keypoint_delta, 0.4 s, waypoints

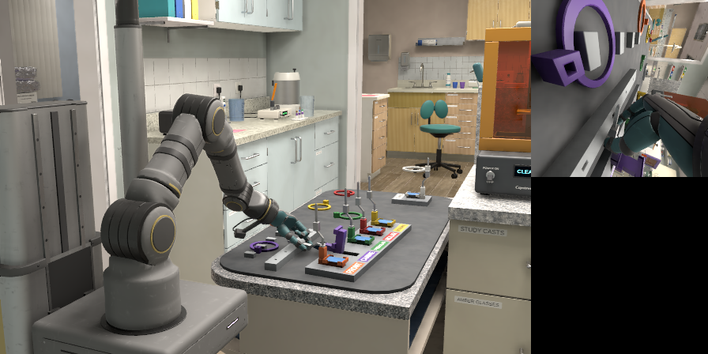R 95 452 1407, 65 67 -36, 48 1 88, 15, tips 12 20 105, 13 58 105, 6 36 62. Base. Camera 481, 0 19 98, 100 1 0

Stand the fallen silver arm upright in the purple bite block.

R500501500502500504498499496t500506500i500495500m500500500 B500500500
